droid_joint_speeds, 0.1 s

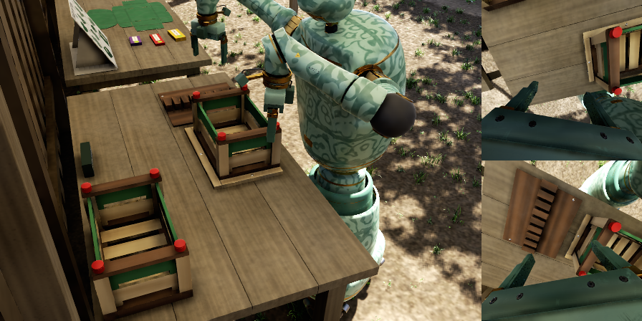R joints 146 61 -109 119 -105 122 -22, 417 -284 235, -3 -2 -100, -59 80 0, 110. L joints 139 60 -95 118 161 -126 79, 421 260 261, 4 -2 -100, -45 -89 0, 88. Torso joints 218. Base. Camera 837 1157 869, -28 -76 -59, -94 35 0

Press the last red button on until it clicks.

[0.38, 0.14, -0.33, 0.07, 0.12, -0.04, 0.56, 0.00, 0.05, -0.01, 0.00, -0.01, 0.05, -0.03, 0.02, 0.20, -0.011, 0.000, 0.000, 0.00]
